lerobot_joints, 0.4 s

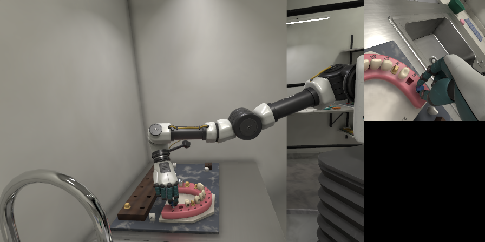R joints 65 12 29 43 -101 -97, 595 -250 75, 1 2 -100, -3 100 2, 0, tips 8 38 124, 22 54 125, 7 45 70, -10 42 62, -22 41 56. Torso joints 442. Base. Camera 664 427 486, -18 -96 -19, -98 20 -9
{"j1.pos": 65.1, "j2.pos": 11.7, "j3.pos": 29.1, "j4.pos": 42.7, "j5.pos": -100.5, "j6.pos": -97.0, "grip.pos": 0, "thumb_x.pos": 8.1, "thumb_y.pos": 38.0, "thumb_z.pos": 124.1, "index_x.pos": 22.1, "index_y.pos": 54.4, "index_z.pos": 125.1, "middle_x.pos": 6.8, "middle_y.pos": 44.7, "middle_z.pos": 69.6, "ring_x.pos": -9.8, "ring_y.pos": 42.2, "ring_z.pos": 62.1, "little_x.pos": -21.9, "little_y.pos": 40.5, "little_z.pos": 56.5, "t1.pos": 441.6, "forward.pos": 0.0, "left.pos": 0.0, "turn_left.pos": 0.0}

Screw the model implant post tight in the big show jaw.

{"j1.pos": 64.9, "j2.pos": 11.8, "j3.pos": 29.3, "j4.pos": 42.7, "j5.pos": -100.6, "j6.pos": -97.0, "grip.pos": 0, "thumb_x.pos": 18.4, "thumb_y.pos": 48.7, "thumb_z.pos": 120.0, "index_x.pos": 19.1, "index_y.pos": 45.4, "index_z.pos": 120.1, "middle_x.pos": 6.8, "middle_y.pos": 44.7, "middle_z.pos": 68.8, "ring_x.pos": -9.8, "ring_y.pos": 42.2, "ring_z.pos": 61.4, "little_x.pos": -21.6, "little_y.pos": 40.5, "little_z.pos": 56.5, "t1.pos": 441.6, "forward.pos": 0.0, "left.pos": 0.1, "turn_left.pos": 0.0}
